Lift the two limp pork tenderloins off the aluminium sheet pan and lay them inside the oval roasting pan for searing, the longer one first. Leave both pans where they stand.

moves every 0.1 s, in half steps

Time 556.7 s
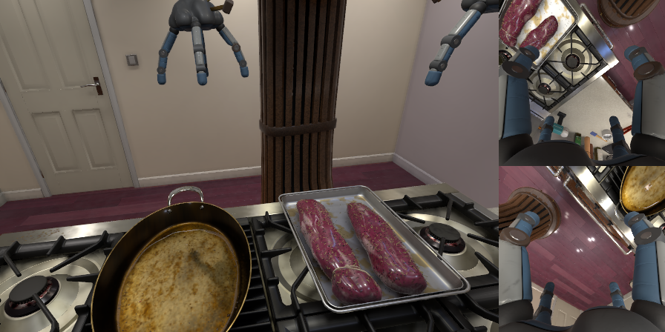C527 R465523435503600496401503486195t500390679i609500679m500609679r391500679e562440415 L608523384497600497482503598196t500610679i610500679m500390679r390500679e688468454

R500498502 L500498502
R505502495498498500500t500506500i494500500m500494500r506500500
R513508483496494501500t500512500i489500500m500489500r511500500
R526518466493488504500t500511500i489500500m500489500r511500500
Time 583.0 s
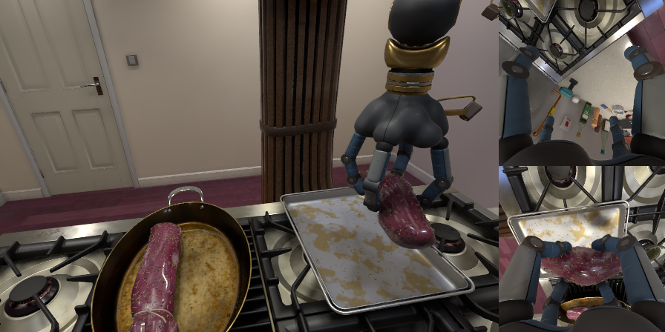C527 R555567352500600500432500427062t500460678i541497677m497542677r463504677e592449439 L637522369504591459482541589196t500610679i610500679m500390679r390500679e707470471

R496498503m503481493
hold
Rt500513495
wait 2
R482490500
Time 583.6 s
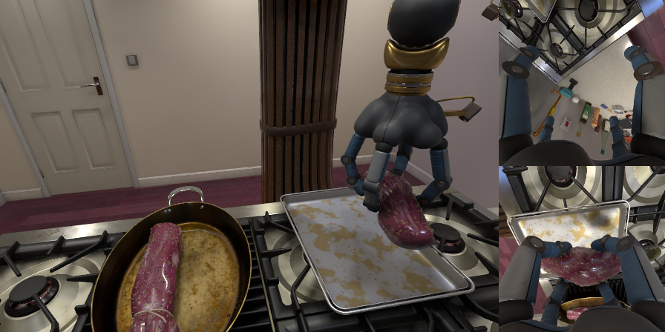C527 R555568352500600500432500427061t500461678i540497677m497541677r463504677e592449439 L637522369504591459482541589196t500610679i610500679m500390679r390500679e707470471

R460486496500498500500t500513495
R433480493e469496465
R412478489500496500500e459492457
R397478486e452494452
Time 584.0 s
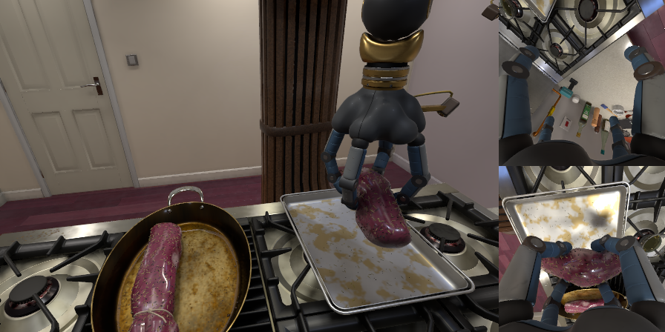C527 R542564350500600500433500426060t500461677i540496677m497541677r463504677e587447433 L637522369504591459482541589196t500610679i610500679m500390679r390500679e707470471

R392484489500496500500t500513495e448500451
R389488487e443508450
R391490487500496500500e439514449
R391492485e435510452
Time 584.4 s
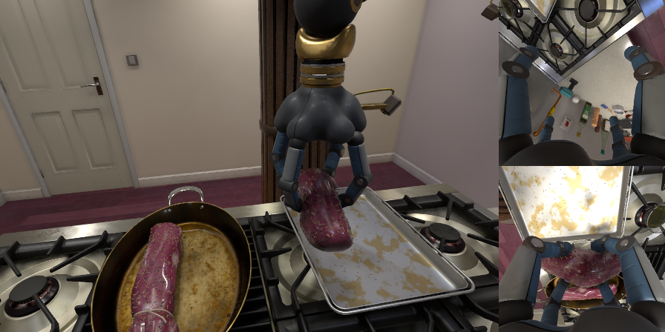C527 R519562346500600500435500424060t500461677i540496677m497541677r463504677e575447423 L637522369505591459482541589196t500610679i610500679m500390679r390500679e707469471

R391498487498496500500e429514449
R391498487e430516455
R391494487500496502500e426520455
R392496489500496502500e422518458
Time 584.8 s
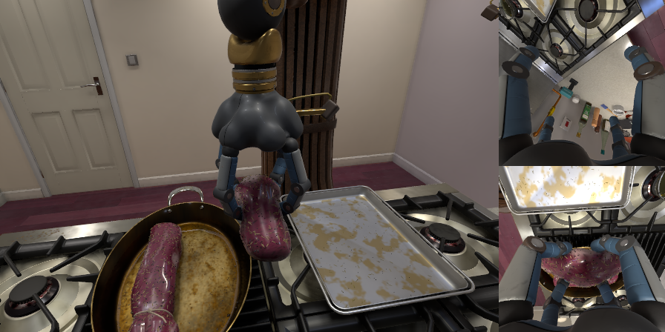C527 R495563343500600501438500422059t500461677i540496677m497540677r463504677e560449413 L637522369505591459482541589196t500610679i610500679m500390679r390500679e707470471

R394500488498496500500e419518461 Le495504495
R406528490e422538466 Le495504495
R427552490498498500500t500513495e429550473
R459572498e450558483
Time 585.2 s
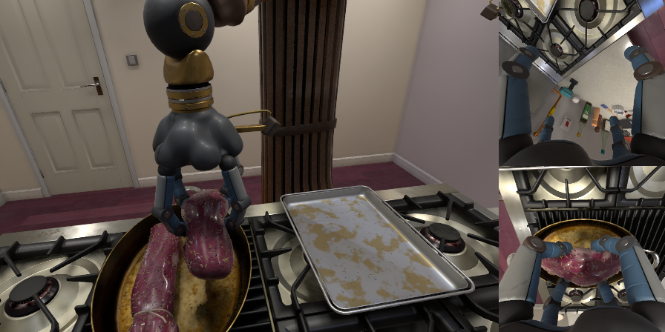C527 R474569340500600501439501420059t500462677i540496677m497540677r463505677e544455406 L636522369505591459482541589196t500610679i610500679m500390679r390500679e707470471

R486576501r520495492e470558494
R503568504e481552498
R505552503m503482493
R503544506
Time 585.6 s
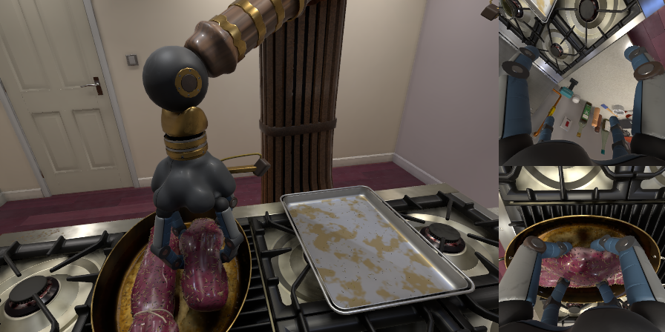C527 R472585340500600500440500420059t500462677i540496677m497540677r464505677e539465405 L636522369505591459482541589196t500610679i610500679m500390679r390500679e707470471

R501542504
R500534502i480504492
R501526504
R500512502
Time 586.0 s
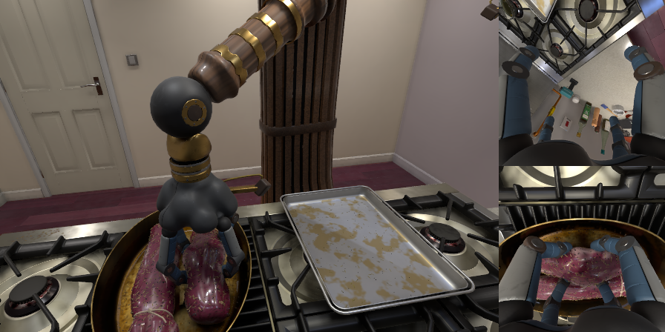C527 R473593340500600500440500420059t500462677i539497677m497540677r464504677e537472406 L636522369505591459482541589196t500610679i610500679m500390679r390500679e707470471

hold
R501498504
hold
hold
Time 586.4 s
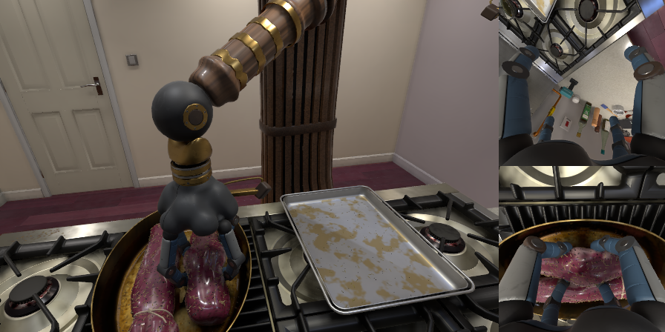C527 R473594340500600500440500420059t500462677i539497677m497540677r464505677e537473406 L637522369505591459482541589196t500610679i610500679m500390679r390500679e707470471

hold
R502496502
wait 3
Rt500510496i484503494m503485495r515495494
Rt500497500i499503499m503499499r500495499
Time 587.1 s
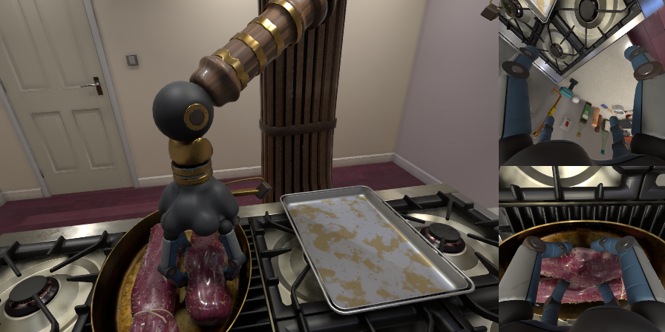C527 R473594340500600500440500420060t500461677i539497677m497540677r463504677e537473406 L636522369505591459482541589196t500610679i610500679m500390679r390500679e707470471

Rt500483501i515503501m503515501r482495501
Rt500480501i520503501m503519501r478496501
Rt500484500i517504500m503517501r481497500
Ri512503500m502513501r487498500
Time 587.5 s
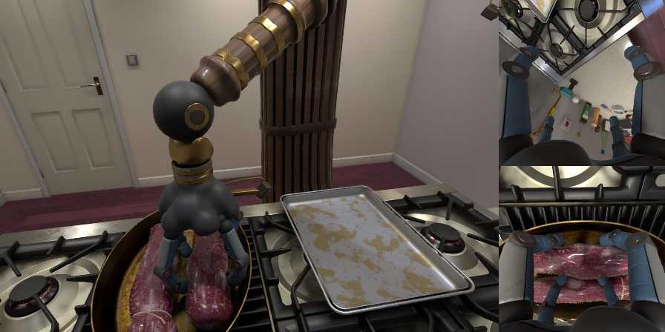C527 R473594340500600500440500420100t500439679i561500679m500559679r440500679e537472406 L637522369505591459482541589196t500610679i610500679m500390679r390500679e707470471

Rt500498500i505501500m501510500r496500500
Rt500501500i499500500
R498492502t500499500i500499500m500508500r499501500e491496496
R498476502m500507500
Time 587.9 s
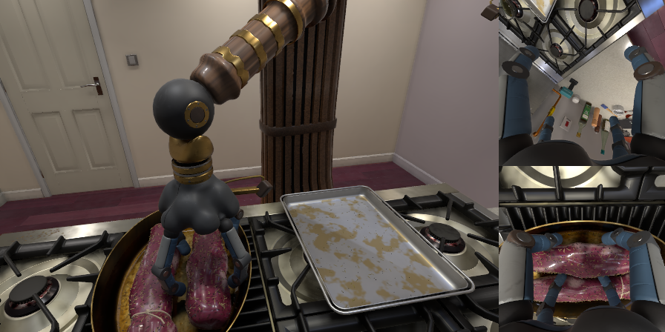C527 R473593340500600500440500420109t500438679i563500679m501566679r438500679e537471405 L637522369505591459482541589196t500610679i610500679m500390679r390500679e707470471

R500454502
R501432504498500500500m499502500r499500500
R502416508490500502500t500494500i506500500m499502500r494500500e531442504
R503404514480500504500t500488500i512500500m499506500r488500500e549426511
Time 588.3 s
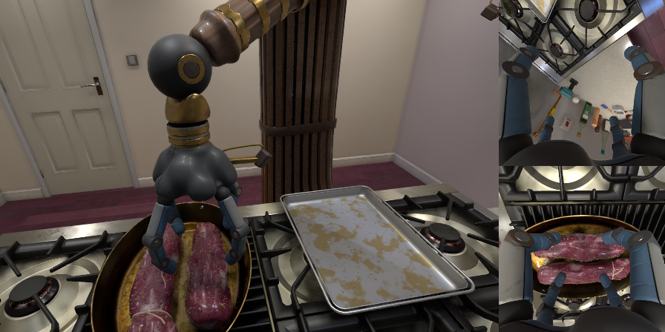C527 R473577340499600494440494420117t500434679i566500679m500570679r434500679e543461406 L636522369505591459482541589196t500610679i610500679m500390679r390500679e707470471

R505404527476500505500t500487500i513500500m500508500r487500500e559422519 Le497502496
R508410543476500505500e560420527
R510414553475500507500
R512430569475500507500
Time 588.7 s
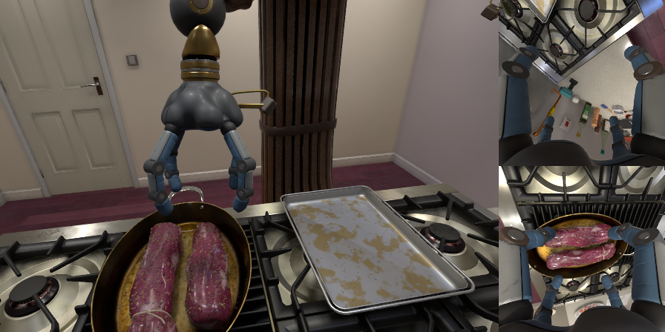C527 R475558349495596474440476423135t500423679i577500679m500577679r423500679e557442412 L637522369505591459482541589196t500610679i610500679m500390679r390500679e707470471

R513434575476500505500
R513438575478500504500e555454540
R511446567480500504500e546464536
R509456557484500503500e539478531
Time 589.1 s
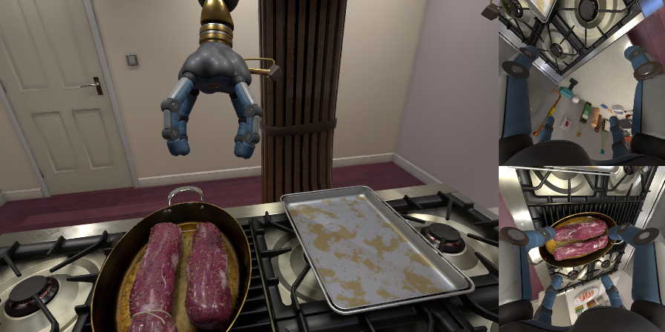C527 R478545364492590458442462428135t500423679i577500679m500577679r423500679e569431421 L637522369505591459482541589196t500610679i610500679m500390679r390500679e707469471

R507468544488500502500e531488524
R504478530492500502500e517494515
R500486518496500501500
R498496509498500500500
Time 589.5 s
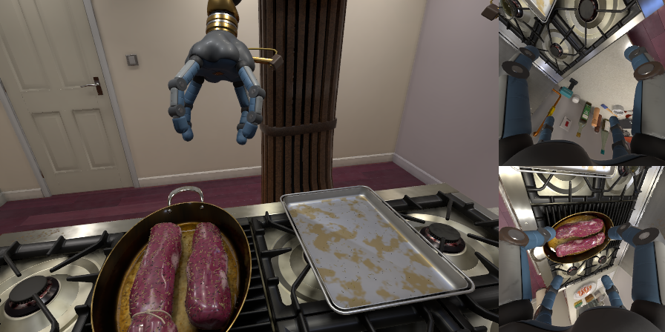C527 R479541369491588453442457431135t500423679i577500679m500577679r423500679e574429425 L637522369505591459482541589196t500610679i610500679m500390679r390500679e707470471

hold
R498500502
hold
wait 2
R496502503
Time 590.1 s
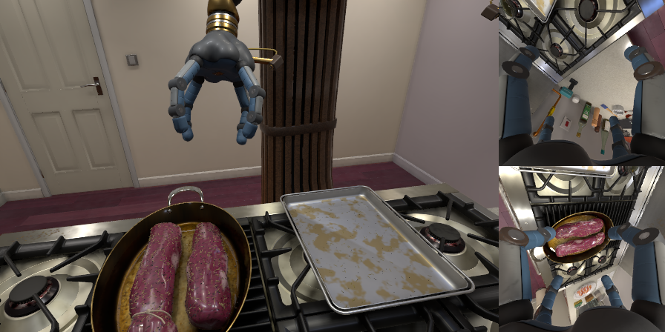C527 R479541369491588453442457431135t500423679i577500679m500577679r423500679e574429425 L637522369505591459482541589196t500610679i610500679m500390679r390500679e707470471

hold
hold
hold
hold
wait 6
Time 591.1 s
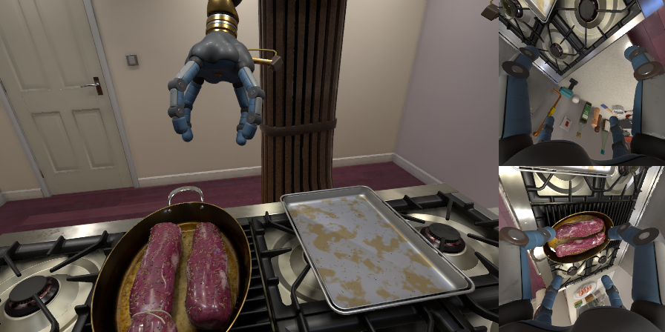C527 R479541369491588453442457431135t500423679i577500679m500577679r423500679e574430425 L637522369505591459482541589196t500610679i610500679m500390679r390500679e707470471

hold
hold
hold
hold
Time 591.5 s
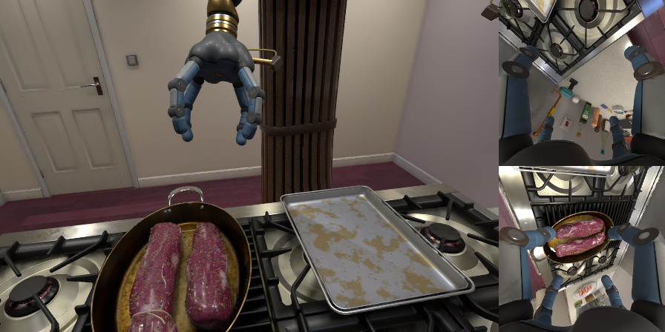C527 R479541369491588453442457431135t500423679i577500679m500577679r423500679e574430425 L637522369505591459482541589196t500610679i610500679m500390679r390500679e707470471

hold
hold
hold
hold
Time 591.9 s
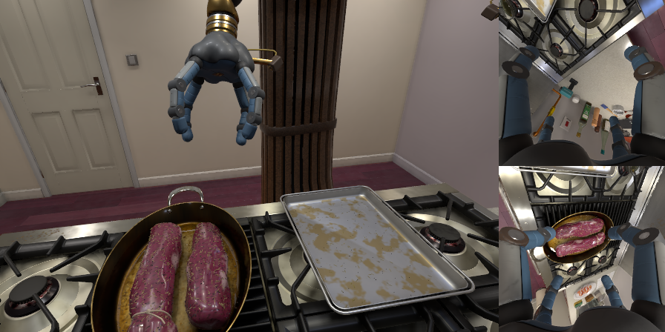C527 R479541369491588453442457431135t500423679i577500679m500577679r423500679e574430425 L637522369505591459482541589196t500610679i610500679m500390679r390500679e707470471

done
